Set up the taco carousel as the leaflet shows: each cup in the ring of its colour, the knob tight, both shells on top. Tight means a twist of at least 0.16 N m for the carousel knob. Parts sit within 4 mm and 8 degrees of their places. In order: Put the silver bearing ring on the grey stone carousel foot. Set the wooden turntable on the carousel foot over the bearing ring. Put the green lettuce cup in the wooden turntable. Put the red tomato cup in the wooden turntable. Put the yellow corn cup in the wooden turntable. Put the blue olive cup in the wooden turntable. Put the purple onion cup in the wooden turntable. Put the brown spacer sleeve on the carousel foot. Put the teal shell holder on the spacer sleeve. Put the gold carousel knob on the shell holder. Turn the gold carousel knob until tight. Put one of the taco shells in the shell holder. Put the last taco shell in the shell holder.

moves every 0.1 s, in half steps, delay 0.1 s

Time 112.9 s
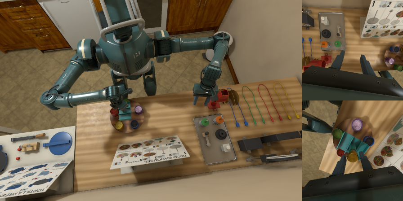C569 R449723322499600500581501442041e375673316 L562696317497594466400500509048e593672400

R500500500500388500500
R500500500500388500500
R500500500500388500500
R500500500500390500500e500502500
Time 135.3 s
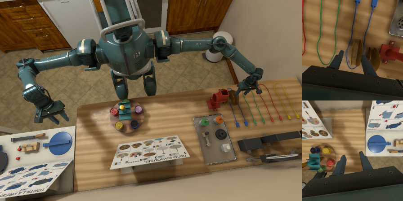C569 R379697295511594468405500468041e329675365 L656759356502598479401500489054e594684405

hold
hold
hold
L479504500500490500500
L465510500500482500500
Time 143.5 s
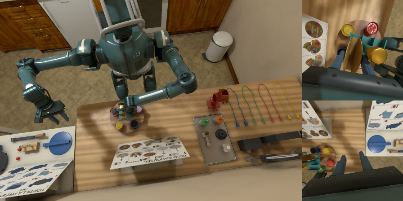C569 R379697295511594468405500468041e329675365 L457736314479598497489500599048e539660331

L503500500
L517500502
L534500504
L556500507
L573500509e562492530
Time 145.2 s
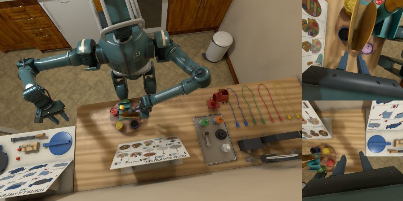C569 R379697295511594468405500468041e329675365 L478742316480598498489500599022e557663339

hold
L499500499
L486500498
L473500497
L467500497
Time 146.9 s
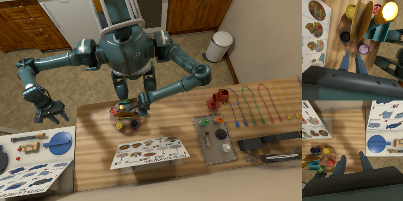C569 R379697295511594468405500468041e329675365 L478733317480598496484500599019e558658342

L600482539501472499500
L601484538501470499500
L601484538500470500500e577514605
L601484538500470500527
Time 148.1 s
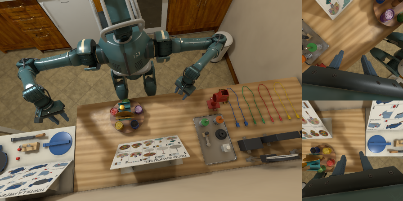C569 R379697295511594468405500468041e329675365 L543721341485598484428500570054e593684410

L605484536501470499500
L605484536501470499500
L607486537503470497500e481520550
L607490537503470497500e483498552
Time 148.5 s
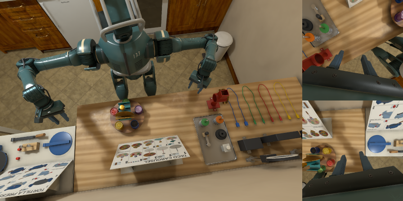C569 R379697295511594468405500468041e329675365 L565718350488598481415500552054e589698425

L605500539501470499500e480486558
L605512539501470499500e479476559
L604526538501472499500e480480549
L601538535500472497500e481492539
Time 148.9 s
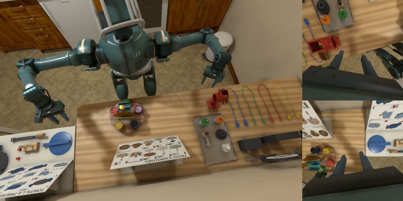C569 R379697295511594468405500468041e329675365 L587718358493598480405499532054e584696437

L592554532500474497500e483504528
L586566533501476499500e485508522
L581572530501476499500e488508516
L578576530500478497500e491510510
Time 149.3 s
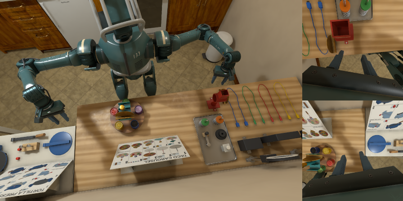C569 R379697295511594468405500468041e329675365 L606728365497598479401500514054e581696443

L576576529500478497500
L576576526501478499500
L571576514501480499500
L564576496500484497500e518508468
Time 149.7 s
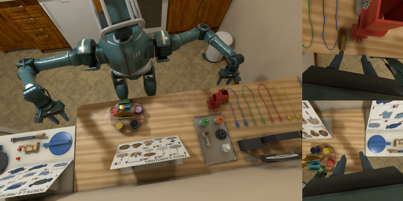C569 R379697295511594468405500468041e329675365 L623744371500598479400500497054e580697444

L545564465500488497500
L527550444
L513534444
L508520459
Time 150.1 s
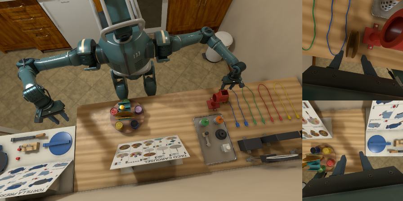C569 R379697295511594468405500468041e329675365 L633758366502598479401500489054e585697436

L503508479
L501502493
hold
hold
L500500500500500500460
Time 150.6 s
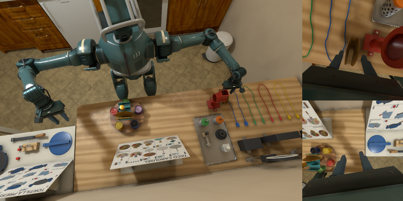C569 R379697295511594468405500468041e329675365 L633761360503598479401500489054e587695431

L500500500500500500460
L500500500500500500460
L500500500500500500460
L500500500500500500467
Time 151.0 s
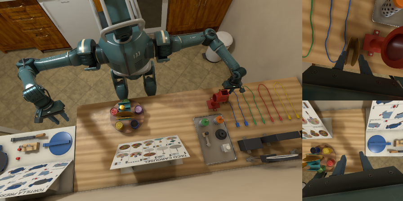C569 R379697295511594468405500468041e329675365 L633761360503598479401500489033e587695431

hold
hold
hold
hold
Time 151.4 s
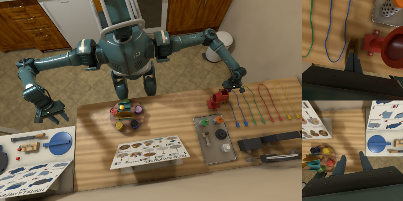C569 R379697295511594468405500468041e329675365 L633761360503598479401500489000e587695431

hold
L500500500500500500527
hold
hold
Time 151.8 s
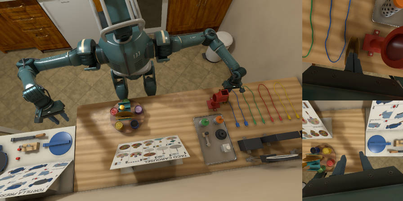C569 R379697295511594468405500468041e329675365 L633761360503598479401500489006e587695431

hold
hold
hold
L500500500500500500527
hold
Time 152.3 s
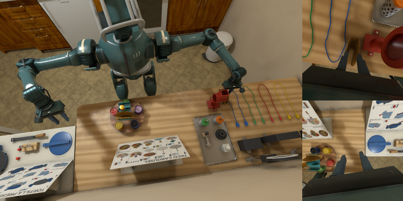C569 R379697295511594468405500468041e329675365 L633761360503598479401500489027e587695431

hold
hold
hold
hold
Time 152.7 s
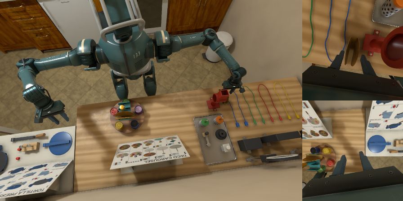C569 R379697295511594468405500468041e329675365 L633761360503598479401500489054e587695431

hold
hold
L501514501500498500500
L501530501
L501538501e501506493
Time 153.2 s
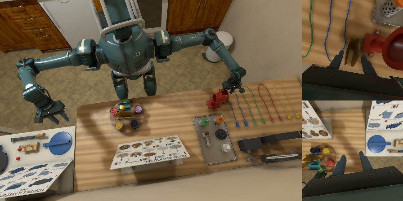C569 R379697295511594468405500468041e329675365 L634763360503598479401500488054e587695431

L501538501
L501534501
L501530501
L500518500
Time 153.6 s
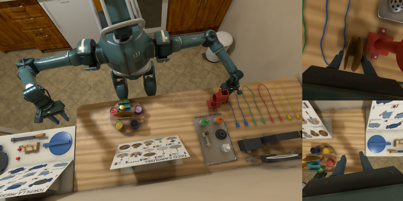C569 R379697295511594468405500468041e329675365 L634771360503598479401500488054e588696429

hold
hold
L500498500500498500488
hold
hold
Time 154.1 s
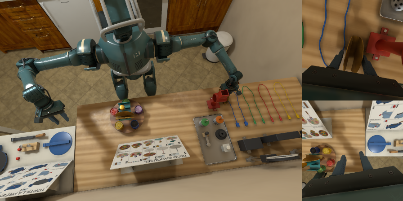C569 R379697295511594468405500468041e329675365 L634772360503598479401500487050e588695428

hold
hold
hold
L500476503
L498452509
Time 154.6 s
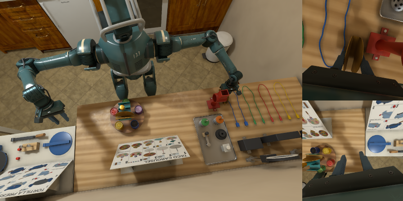C569 R379697295511594468405500468041e329675365 L634772360503598479401500487042e588695428

L490438534500502500500
L479436559500506500500
L451450563500516500500
L419470553499530501500e452516573
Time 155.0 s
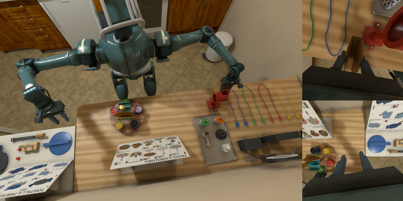C569 R379697295511594468405500468041e329675365 L631759369503598479401501490042e584696437

L400480539500538503500e451510569
L392482524500542503500e459506552
L390478500501544501500e472500534
L393472478500544500500e488494516
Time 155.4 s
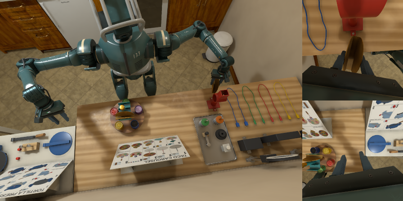C569 R379696295511594468405500468041e329675365 L610754376497598479402501517042e574698452

L399466459500542503500e508490494
L404464448500540503500e523490475
L408462441500538503500e532490464
L409462442500538503500e537490453
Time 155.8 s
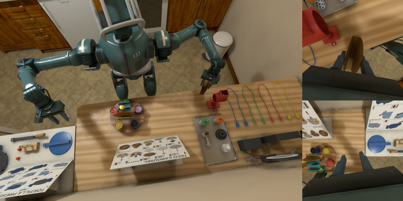C569 R379696295511594468405500468041e329675365 L589747367492598481411501546042e575696452

L409460442500538503500e541488446
L411460443499538501500e542484436
L411462443500538500500e545480424
L412462445500538500500
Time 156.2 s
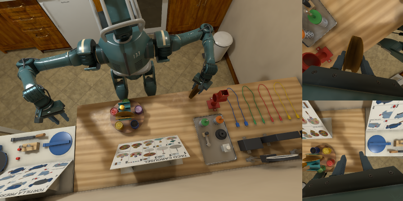C569 R379697295511594468405500468041e329675365 L570738355486598485427501569042e583693440

L412462445500538503500
L411462443500536503500
L410464445500536500500
L409466452500534500500
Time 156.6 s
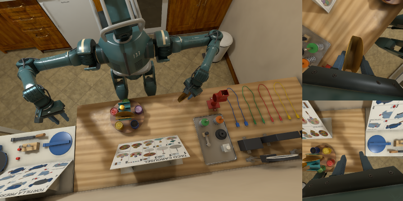C569 R379697295511594468405500468041e329675365 L551730343483598490449500586042e592686419

L402472459499530501500
L398476467499526501500
L394484477499522501500
L392488485499518501500e474456395
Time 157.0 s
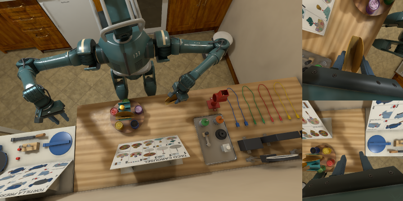C569 R379697295511594468405500468041e329675365 L529724335481598493469500595042e593677394

L391494495500512500500e465456395
L391498501500508500500e454460396
L390504505500506503500e443464399
L390504505500506503500
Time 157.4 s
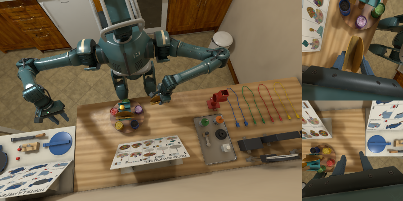C569 R379697295511594468405500468041e329675365 L505724334481598495478500598042e586668371

L390504505499504501500
L390504505499504501500
L388504504499506501500
L391504504500506500500e393478424
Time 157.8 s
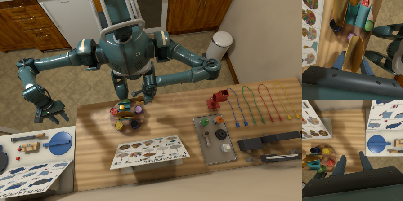C569 R379697295511594468405500468041e329675365 L482725335480598496482500598042e569662349

L394502504499504501500e394478438
L402502503499504501500
L425502502
L450502501499502501500
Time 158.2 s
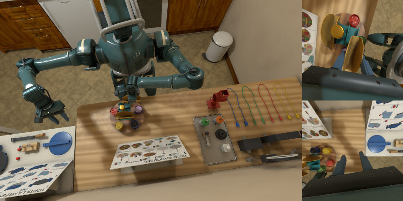C569 R379697295511594468405500468041e329675365 L460725337480598497486500599042e546658335

L477500501
hold
L501498499
hold
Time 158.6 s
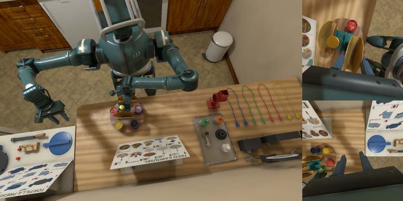C569 R379697295511594468405500468041e329675365 L455725337480598497486501599042e540658332

L500502497
L502516489
L505528480500502500500
L505532480
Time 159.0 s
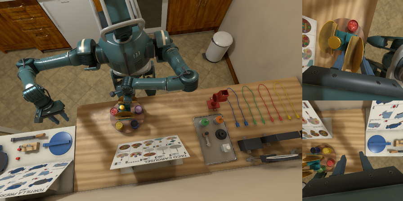C569 R379697295511594468405500468041e329675365 L455727335480598497487501599042e540658332

L504530487
L503528494
L503528497
L500524497
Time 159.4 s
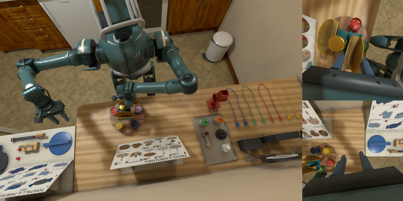C569 R379697295511594468405500468041e329675365 L456734333480598497487500599042e541663331

L500522497
hold
L500504500500500500506
hold
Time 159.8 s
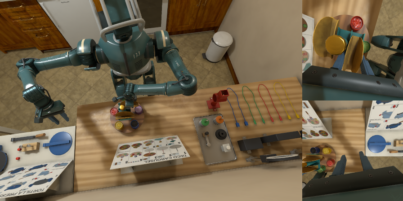C569 R379697295511594468405500468041e329675365 L456737332480598497487500599042e540665330

hold
hold
L504500501
L524500503
L551500506
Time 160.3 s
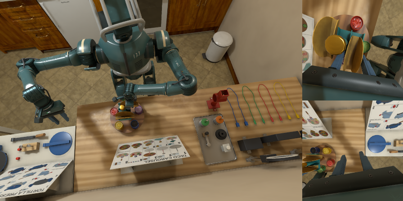C569 R379697295511594468405500468041e329675365 L456738332480598497487500599048e540665330

L578500509e578492536
L591504513
L568518511
L540530507
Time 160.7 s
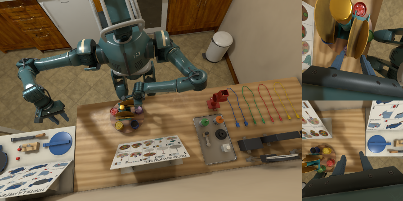C569 R379697295511594468405500468041e329675365 L471738334479598497487501599048e555665337

L514524502
L504510501
L500502500
L500500500500500500471
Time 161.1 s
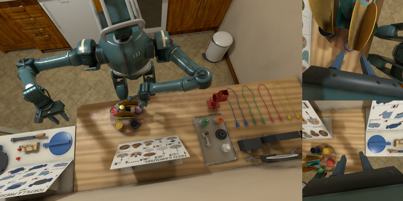C569 R379697295511594468405500468041e329675365 L476742335480598497487501599048e560667340

hold
hold
hold
hold
